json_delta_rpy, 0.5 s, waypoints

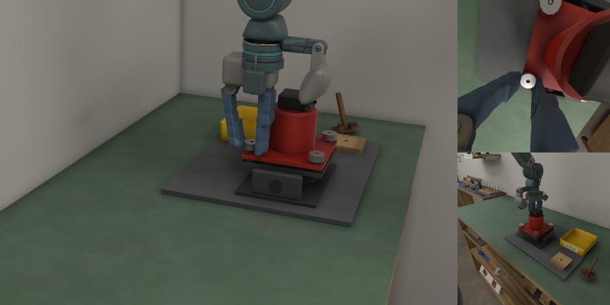R 605 177 91, 0 0 -100, -96 -27 0, 24. Camera 40 1086 488, 53 -77 -36, -82 -58 4

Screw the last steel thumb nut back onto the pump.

{"arm": {"position": {"x": 10.3, "y": 9.7, "z": 0.0}, "rotation": {"roll": 0.0, "pitch": -0.1, "yaw": -58.3}, "grip": 0.00}}
